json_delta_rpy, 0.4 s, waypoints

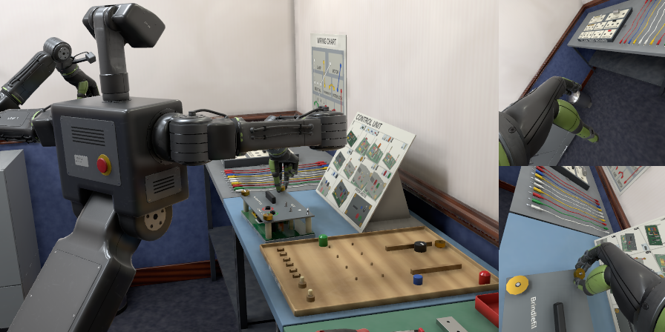R 538 -84 82, 0 0 -100, 96 30 0, 17, tips 15 31 124, 24 61 125, 6 63 125, -10 43 56, -22 42 51. L 300 501 321, -1 0 -100, -94 -35 1, 96, tips 15 12 123, 21 -106 124, 4 -106 125, -13 -107 122, -28 -104 102. Base. Camera -821 -1066 579, 75 61 -25, 62 -78 -5

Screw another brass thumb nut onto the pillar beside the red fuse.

{"right": {"position": {"x": 0.6, "y": -1.4, "z": -1.0}, "rotation": {"roll": 0.0, "pitch": -0.6, "yaw": -46.8}, "grip": 0.02, "thumb": {"thumb_x": 2.0, "thumb_y": 14.7, "thumb_z": -4.2}, "index": {"index_x": -1.8, "index_y": -8.4, "index_z": -2.8}, "middle": {"middle_x": -0.2, "middle_y": -9.7, "middle_z": -3.8}, "ring": {"ring_x": -0.1, "ring_y": 0.3, "ring_z": -0.1}, "little": {"little_x": 0.4, "little_y": 0.0, "little_z": -0.1}}, "left": {"position": {"x": 0.0, "y": -0.1, "z": -0.1}, "rotation": {"roll": 0.0, "pitch": -0.1, "yaw": 0.0}}}
